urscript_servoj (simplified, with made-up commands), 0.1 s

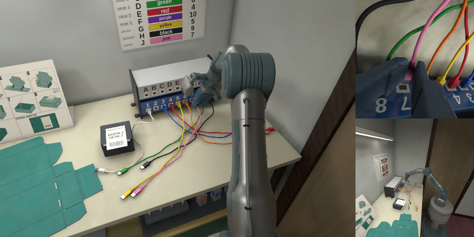R joints 15 41 79 28 54 -35, 715 -80 56, 24 33 -91, -13 94 31, 12. Torso joints 35. Base. Camera -94 175 724, 73 -15 -67, -22 -97 -2
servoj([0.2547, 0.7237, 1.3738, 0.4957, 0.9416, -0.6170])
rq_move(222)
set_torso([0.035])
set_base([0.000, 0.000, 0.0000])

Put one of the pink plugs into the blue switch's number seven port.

servoj([0.2531, 0.7421, 1.3486, 0.4998, 0.9452, -0.6254])
rq_move(254)
set_base([0.000, 0.000, 0.0002])
